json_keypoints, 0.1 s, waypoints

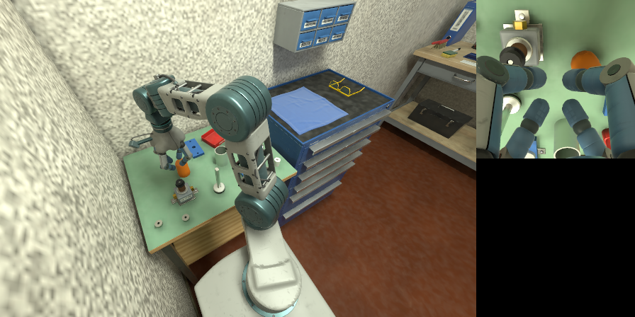R 531 115 998, 0 0 -100, 76 -65 0, 31, tips 0 -26 156, 23 0 155, 0 24 155, -23 0 155. Base. Camera 10 128 1532, 59 -31 -74, -46 -89 0
{"arm": {"points": [530.6, 115.7, 1117.9, 511.4, 132.0, 997.8, 550.0, 98.6, 998.0], "thumb": [0.0, -26.2, 155.7], "index": [23.1, 0.0, 155.2], "middle": [0.0, 23.9, 154.7], "ring": [-23.3, 0.0, 155.1]}, "base": [0.0, 0.0, 0.000]}

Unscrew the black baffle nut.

{"arm": {"points": [502.6, 122.2, 1116.9, 492.8, 151.3, 997.0, 511.8, 93.5, 996.9], "thumb": [0.0, -30.2, 157.7], "index": [30.1, 0.0, 158.2], "middle": [0.0, 29.9, 157.7], "ring": [-30.3, 0.0, 158.1]}, "base": [0.2, 0.0, 0.001]}
